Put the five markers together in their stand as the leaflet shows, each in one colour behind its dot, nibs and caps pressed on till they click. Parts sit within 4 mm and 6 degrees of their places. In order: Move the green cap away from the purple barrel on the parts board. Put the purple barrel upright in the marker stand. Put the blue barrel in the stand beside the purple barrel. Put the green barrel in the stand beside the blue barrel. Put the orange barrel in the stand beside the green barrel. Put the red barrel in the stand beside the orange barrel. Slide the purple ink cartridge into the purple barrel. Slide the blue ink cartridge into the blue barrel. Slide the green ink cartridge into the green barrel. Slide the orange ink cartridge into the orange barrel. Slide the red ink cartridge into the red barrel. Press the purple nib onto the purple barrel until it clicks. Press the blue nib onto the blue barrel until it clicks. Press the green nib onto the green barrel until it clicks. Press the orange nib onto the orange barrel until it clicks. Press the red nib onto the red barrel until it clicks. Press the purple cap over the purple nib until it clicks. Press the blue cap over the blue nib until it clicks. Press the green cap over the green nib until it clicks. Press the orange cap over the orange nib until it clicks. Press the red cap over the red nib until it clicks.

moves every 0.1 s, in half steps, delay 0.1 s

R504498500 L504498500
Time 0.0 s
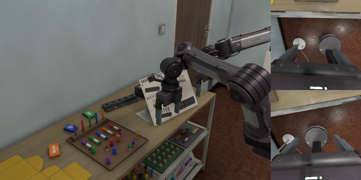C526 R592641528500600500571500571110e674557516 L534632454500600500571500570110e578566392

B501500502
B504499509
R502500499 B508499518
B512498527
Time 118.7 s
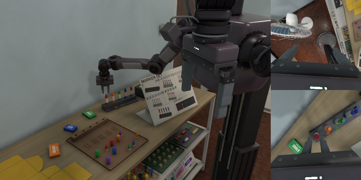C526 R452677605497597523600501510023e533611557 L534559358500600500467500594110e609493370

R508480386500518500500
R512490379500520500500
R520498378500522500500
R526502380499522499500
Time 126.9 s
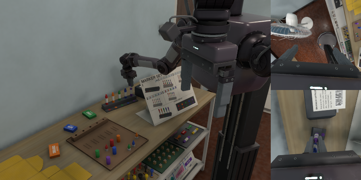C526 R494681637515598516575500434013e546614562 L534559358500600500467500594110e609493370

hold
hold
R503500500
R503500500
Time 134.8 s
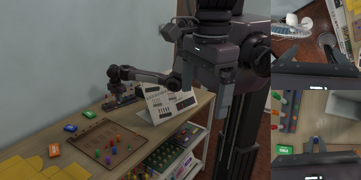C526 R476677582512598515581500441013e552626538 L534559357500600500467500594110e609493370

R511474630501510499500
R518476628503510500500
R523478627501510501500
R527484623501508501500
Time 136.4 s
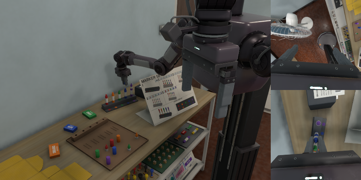C526 R484675630513598514573500432013e542614559 L534559358500600500467500594110e609493370

hold
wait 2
R503502497
R502506496
R502514496
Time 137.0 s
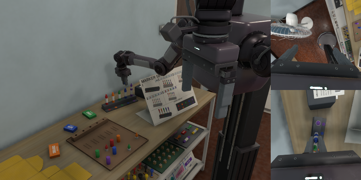C526 R484675630513598514573500432013e542614559 L534559358500600500467500594110e609493370

R501520499
R501524499
R501524499
R501518499
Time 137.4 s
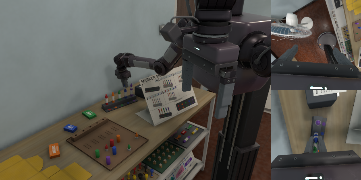C526 R484679629513598514573500432013e541613559 L534559358500600500467500594110e609493370

R503512500
R504512499
R504514496
R503518497
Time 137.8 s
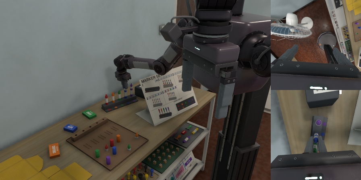C526 R484682629513598515573501432013e541613560 L534559357500600500467500594110e609493370

R503520497
R504522499
R504522499
hold
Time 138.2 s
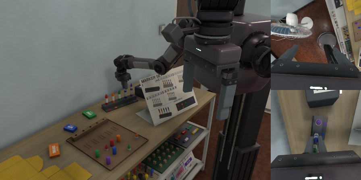C526 R484682629513598515573501432013e540612560 L535559357500600500467500594110e609493370

hold
R503494500
R504488499
R503488500
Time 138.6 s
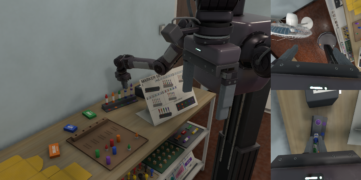C526 R484682629513598514573500432013e541613559 L534559358500600500467500594110e609493370

hold
hold
hold
hold
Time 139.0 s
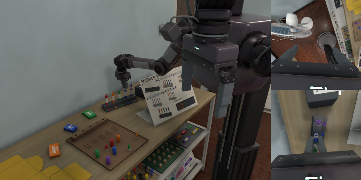C526 R484681629513598514573500432013e541614559 L534559357500600500467500594110e609493370

hold
R503504500
R503508500500500500515
R503506497
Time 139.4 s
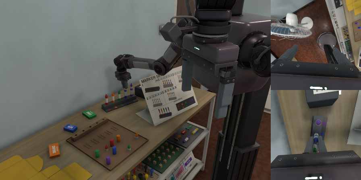C526 R484682629513598514573500432013e541613559 L534559358500600500467500594110e609493370

R503500497
hold
R503494500
R503472500
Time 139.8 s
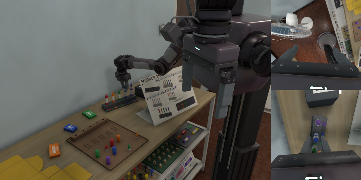C526 R484682629513598514573500432028e541613559 L534559358500600500467500594110e609493370

R502448493
R492444461
R483454427500498500500
R479476398500496500500
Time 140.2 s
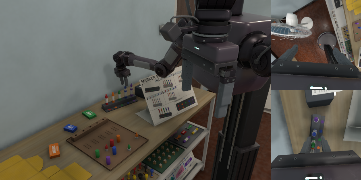C526 R483673624513598515573500432028e543616557 L534559358500600500467500594110e609493370

R477496381499494499500
R479508371499494499500
R483512373500494500500
R489516373500494500500
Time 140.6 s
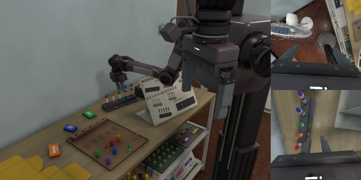C526 R478672598513598515576500435028e548623545 L534559357500600500467500594110e609493370

R494516374499496499500
R497518374499496499500
R501518375500494500500
R507520376499494501500
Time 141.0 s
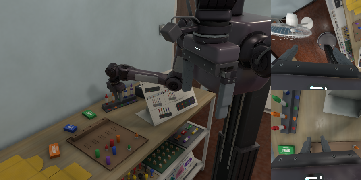C526 R476676567513598517579500439028e557627536 L534559357500600500467500594110e609493370

R511520375499494501500e526508472
R515522376500494500500e521506476
R520522378499494499500e521504484
R524524380e518502490
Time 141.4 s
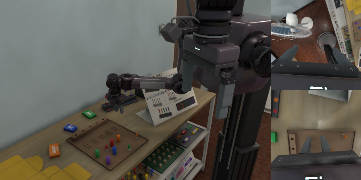C526 R478681543512598517581500442028e562629532 L534559357500600500467500594110e609493370

R528524381500496500500e515500492
R531524381500494500500
R536526384497494500500
R539528390497494500500
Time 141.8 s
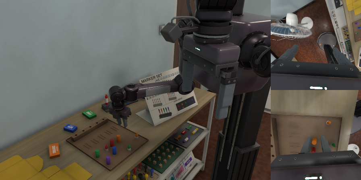C526 R485687513511598517584500446028e566629530 L534559357500600500467500594110e609493370

R538530402500496500500
R526530433500498500500
R516530464
R506518486
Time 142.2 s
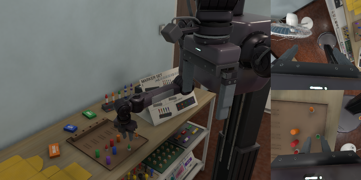C526 R491693497511598518585500447028e565629529 L534559357500600500467500594110e609493370

R501506499
hold
hold
hold
R501498501500498500500
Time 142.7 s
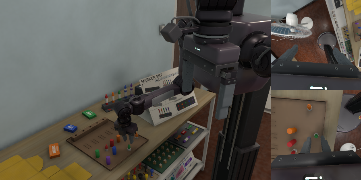C526 R491695496511598518585500447028e565629528 L534559357500600500467500594110e609493370

R504508502
R504524504
R504538504
R501542501
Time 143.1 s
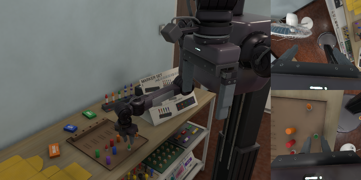C526 R492697496511598518585500448028e565629528 L534559357500600500467500594110e609493370

R501536501499498501500
R501524501
R501512501500500500471
hold
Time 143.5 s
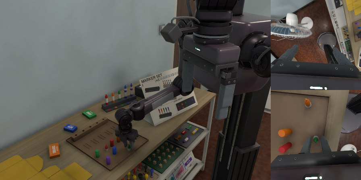C526 R492705496511598518586500449028e564629527 L534559357500600500467500594110e609493370

hold
hold
hold
hold
